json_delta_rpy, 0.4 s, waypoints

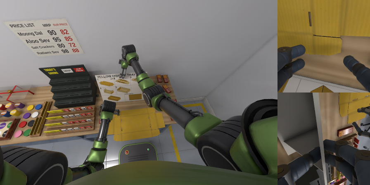R 668 64 260, -37 35 -86, -92 0 40, 0, tips 0 -8 144, 12 6 145, -12 6 146. L 421 162 84, 14 -24 -96, 10 97 -23, 57, tips 0 38 146, 12 -35 147, -12 -36 147. Base. Camera 103 -7 903, 52 -6 -85, -12 -99 0

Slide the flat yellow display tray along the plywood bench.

{"right": {"position": {"x": 30.1, "y": 0.2, "z": -13.6}, "rotation": {"roll": 0.2, "pitch": -0.1, "yaw": -0.2}, "thumb": {"thumb_x": 0.0, "thumb_y": 17.5, "thumb_z": -8.5}, "index": {"index_x": 0.0, "index_y": -16.3, "index_z": -9.4}, "middle": {"middle_x": 0.0, "middle_y": -18.7, "middle_z": -9.9}}, "left": {"position": {"x": -0.4, "y": 0.4, "z": 0.2}, "rotation": {"roll": -0.2, "pitch": 0.1, "yaw": -0.1}, "grip": 0.26, "thumb": {"thumb_x": 0.0, "thumb_y": -11.2, "thumb_z": -1.9}, "index": {"index_x": 0.0, "index_y": 10.1, "index_z": -0.9}, "middle": {"middle_x": 0.0, "middle_y": 10.0, "middle_z": -0.9}}, "base": {"forward": 0.0, "left": 0.6, "turn_left": 0.0}}
